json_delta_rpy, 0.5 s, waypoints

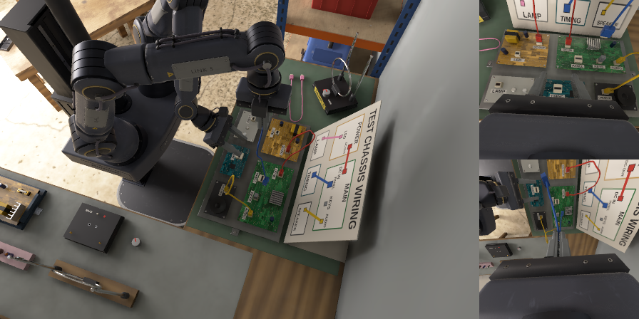R 521 -100 376, 5 -7 -100, 100 4 5, 2. L 433 -30 97, 74 -1 -67, -1 -100 0, 49. Base. Camera 615 -510 1029, -16 41 -90, 95 31 -3

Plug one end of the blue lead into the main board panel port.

{"right": {"position": {"x": -33.5, "y": 80.2, "z": -31.5}, "rotation": {"roll": 0.4, "pitch": 2.8, "yaw": -2.6}, "grip": 0.00}, "left": {"position": {"x": 0.3, "y": 0.4, "z": -0.2}}, "base": {"forward": 0.2, "left": -0.1, "turn_left": 0.0}}
